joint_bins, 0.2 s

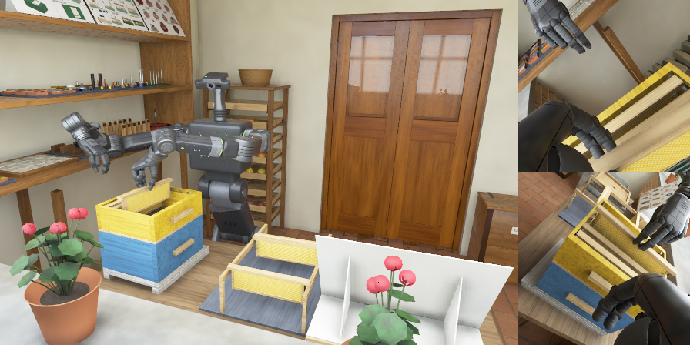R joints 75 51 -41 75 104 -105 -57, 478 -328 360, 0 0 -100, 9 100 0, 27, tips 15 25 124, 24 68 126, 6 68 126, -10 40 66, -21 39 60. L joints 95 9 -80 54 118 -75 -51, 538 -55 341, -1 -5 -100, 8 100 -5, 16, tips 15 -31 124, 24 -62 126, 6 -63 125, -10 -43 56, -22 -42 51. Torso joints 383. Base. Camera 1663 797 785, -91 -32 -27, -34 94 1

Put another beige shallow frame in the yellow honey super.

128 128 128 128 128 128 128 72 128 128 128 128 128 128 128 128 128 128 128 128 128 128 128 125 129 126 131 128 132 127 4 128 128 128 128 128 128 128 128 128 128 128 128 128 128 128 128 128 128 128
